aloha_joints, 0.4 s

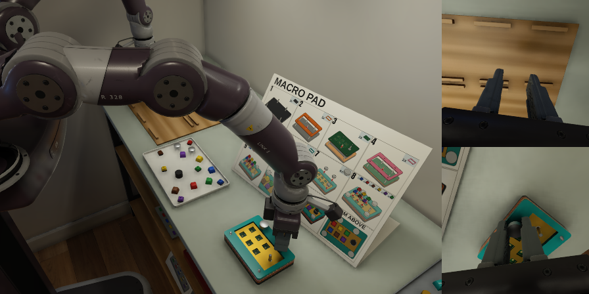R joints 9 72 10 58 0 40 -163, 566 -271 52, -1 0 -100, -44 -90 0, 21. L joints 40 49 8 103 0 20 -31, 365 441 120, -1 -1 -100, -15 99 0, 36. Torso joints 862. Base. Camera 321 -674 683, 20 75 -63, 96 -27 -1
[0.693, 0.850, 0.144, 1.802, 0.002, 0.351, -0.547, 0.38, 0.162, 1.254, 0.182, 1.008, 0.001, 0.706, -2.844, 0.22, 0.862, 0.000, 0.000, 0.000]

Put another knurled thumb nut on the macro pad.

[0.693, 0.850, 0.144, 1.802, 0.002, 0.351, -0.547, 0.38, 0.162, 1.281, 0.179, 0.986, 0.001, 0.703, -2.844, 0.18, 0.862, 0.000, 0.000, 0.000]
